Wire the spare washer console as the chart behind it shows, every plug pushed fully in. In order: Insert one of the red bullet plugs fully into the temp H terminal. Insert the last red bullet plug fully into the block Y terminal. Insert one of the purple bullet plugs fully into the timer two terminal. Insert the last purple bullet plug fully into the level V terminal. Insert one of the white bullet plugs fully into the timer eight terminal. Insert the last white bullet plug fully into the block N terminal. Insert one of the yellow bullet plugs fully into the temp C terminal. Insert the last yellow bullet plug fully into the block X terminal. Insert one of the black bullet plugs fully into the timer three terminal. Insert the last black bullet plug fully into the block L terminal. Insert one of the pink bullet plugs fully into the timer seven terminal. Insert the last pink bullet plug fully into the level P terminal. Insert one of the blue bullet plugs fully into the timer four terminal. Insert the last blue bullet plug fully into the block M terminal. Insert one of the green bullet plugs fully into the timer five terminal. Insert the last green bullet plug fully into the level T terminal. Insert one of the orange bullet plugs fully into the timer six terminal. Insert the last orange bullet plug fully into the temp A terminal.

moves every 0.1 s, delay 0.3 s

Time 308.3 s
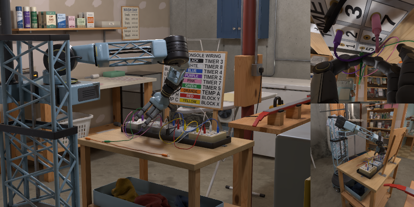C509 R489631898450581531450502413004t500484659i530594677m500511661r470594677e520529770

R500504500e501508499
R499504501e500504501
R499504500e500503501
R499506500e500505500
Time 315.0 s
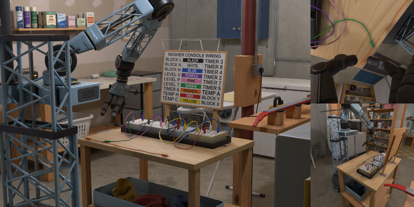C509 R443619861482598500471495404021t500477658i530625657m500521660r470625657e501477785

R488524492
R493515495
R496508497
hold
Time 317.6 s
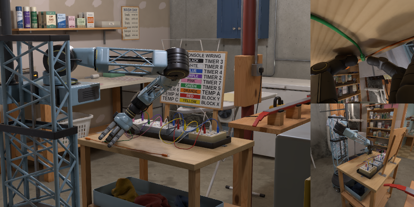C509 R433652853435576494493486401018t500478657i530625657m500520660r470625657e520543765

Rm500495500
Rt500502501m500495500
Rt500503501m500501500
Rt500502499i500499501m500494496r500499501
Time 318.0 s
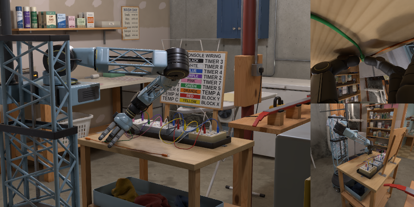C509 R433652853435576494493487401008t500482657i530625657m500514660r470625657e520543765

Rt500510494i500496503m500481487r500495505
Rt500517490i500492506m500469477r500493506
Rt500519488i500493506m500467474r500492506
R500502499t500520488i500492506m500466473r500491507
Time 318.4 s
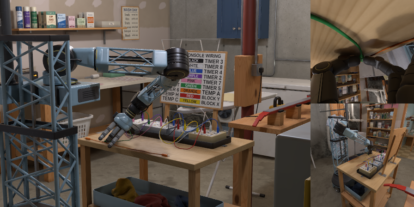C509 R433652853435576494493487401005t500484656i530625657m500513660r470625657e520543765

R500500499i500492506r500494505
R500495499i500492506m500466472r500497502
R501488499i500492505r500498501
R502479500t500517489i500492505m500469475r500497502
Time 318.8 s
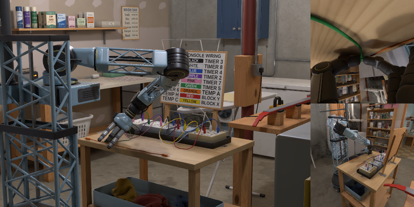C509 R433652853435576494493487401005t500484656i530617663m500512660r470612667e520543765

R502474500t500514491i500492505m500473480r500493504e501485493
R501474500t500511494i500492505m500478485r500492505e502497489
R501479500t500508496i500491504m500481488r500495503e502507487
R501488500t500510495i500496502m500480486r500497501e500509491
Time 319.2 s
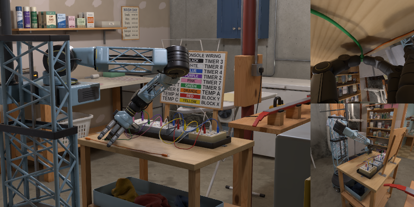C509 R434649852435576494493486401004t500484657i530608670m500512661r470608670e521540764

Rt500509495i500498501m500482488r500501499
R500499501i500497501r500501499
Ri500498501r500498501
Ri500499500m500484489
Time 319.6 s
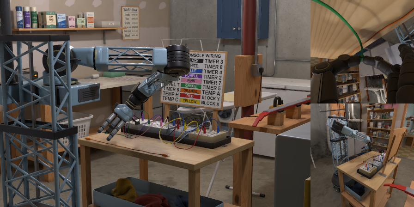C509 R434639852435576494493486401004t500483658i530597676m500511661r470601674e521540759

R501497501i500499500
R502491503
R504482506499500498500
R506473509499501494500
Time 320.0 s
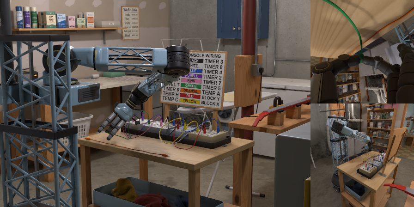C509 R434639853435576494493486401004t500483658i530596676m500510660r470600674e521540759

R507467512498502489500t500512493m500482489r500499500
R507465512497502484500t500510493m500484490e493440524
R507465514496502482500t500512493m500482489r500499500
R507467515496503481500t500514491m500479486r500498501
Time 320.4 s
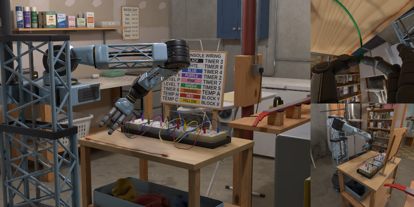C509 R436631855439579494492485401004t500483658i530594676m500510660r470599675e521534761

R510469517496503481500t500516489m500476483r500497501
R511471519496503481500t500518487m500473480
R514475522496503482500t500520486m500470477
R516480525496503482500t500522484m500468474e473459539
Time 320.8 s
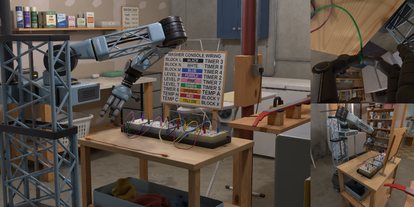C509 R439619860457590491485483403004t500483658i530594676m500510660r470597675e516509772

R517485527496503481500t500521485m500469476r500499500e473467541
R518490529496503481500t500518487i500498501m500474481r500498501
R518494530496503481500t500520485i500499500m500472479
R519497530495503481500t500522484m500470477r500500501
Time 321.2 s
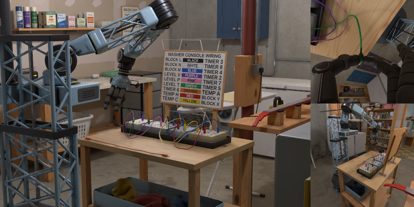C509 R446609869483598486475483405004t500483659i530594676m500510660r470595676e507488786

R519499530496502481500t500523482i500501500m500468475r500501500
R519501530496502480500e470495546
R519501530496503480500i500501500e471500545
R520501530496503480500e470504545
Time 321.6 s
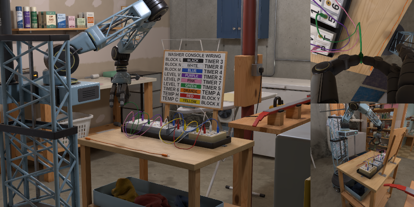C509 R454606881507598480467484407004t500483659i530593677m500510660r470594677e495479804

R520502531496502481500e469507544
R519505530496502481500e470513544
R519509529496503480500e470518544
R518514528496503480500e470524545
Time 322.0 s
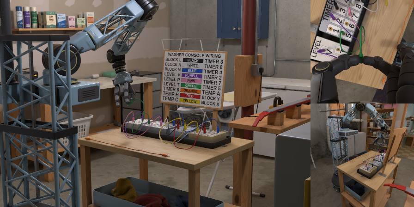C509 R463606893531591474460488409003t500483659i530594677m500510660r470594677e484478822

R515521524496502480500m500469476e470530544
R512528519496502480500e470536543
R508533513497502482500e472539539
R505533508497502485500e476536532
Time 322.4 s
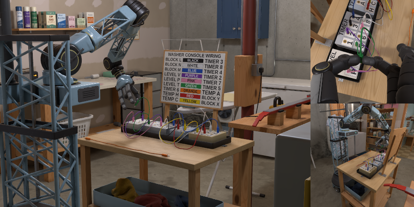C509 R470609903549581468454493411003t500483659i530594677m500510660r470594677e473485839

R503528503498501489500e483530523
R501521500
R501512500t500522482m500471479
Rt500520487i500496501r500497501
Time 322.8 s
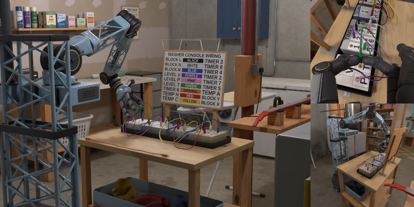C509 R474620909565566462450500413003t500483659i530594677m500510660r470594677e462499854

Rt500517489i500494502m500475484r500495502
Rt500514492i500494502m500480488
Rt500513492i500499500m500481489r500498500
R500501499t500514492i500502499r500501499
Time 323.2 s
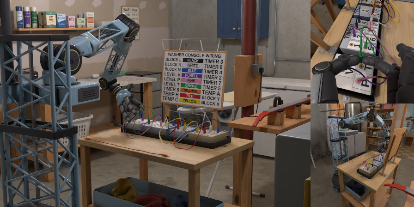C509 R474625910568562461450501414003t500483659i530592677m500510660r470593677e460504858

R498505500499500497500i500504499r500503498
R496510500498500493500
R494512501498500490500t500515491i500503499m500479487r500503499
R495510502499500490500t500514491m500481488
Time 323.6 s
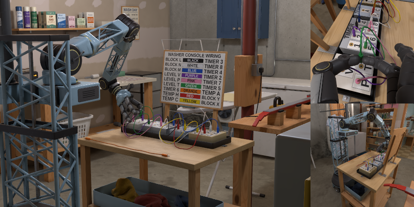C509 R474625909568562461450501414003t500483660i530590678m500510661r470590678e460504858

R498507501t500516490m500477485
R500506500t500518488i500501499m500474482r500501500
R500504500t500520486m500471479
R500505500t500522484m500468475
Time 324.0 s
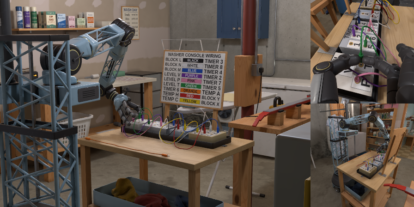C509 R473629910575552460450506414003t500483660i530593677m500510661r470594676e454510863

R500505500t500524482m500465472
R500505500499500500500t500526481m500464470
R499504500
R499504500t500526480
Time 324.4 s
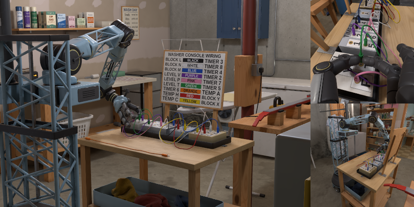C509 R473631910576552460450506414003t500483660i530594676m500510661r470595676e452512864

R498505500e501507501
R498506501
R497508501
R496507501
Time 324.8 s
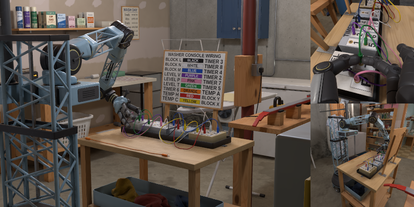C509 R473632910576551460450506414002t500483661i530594676m500508661r470595676e452513864

R497506500
Rt500526480m500472478
Rt500525482
hold
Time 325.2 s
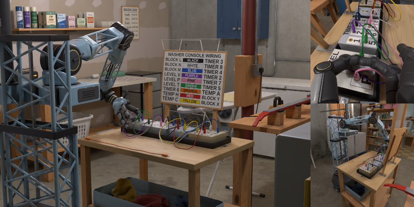C509 R471634911576552460450507414000t500485659i530594676m500502656r470595676e452515865

hold
Rt500522484i500503499m500475481r500503499
Rt500510492i500515493m500490493r500514492
R500500499t500496498i500519490m500510501r500523486
Rt500491500i500521487m500518504r500519488
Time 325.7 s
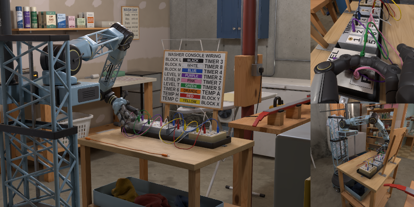C509 R471634911576552460450506413000t500486659i530594676m500503657r470595676e452515865

Rt500490500i500516489m500517504r500516489
Rt500491500i500513490m500513503r500511491
Rt500493499m500505501
Rr500503497
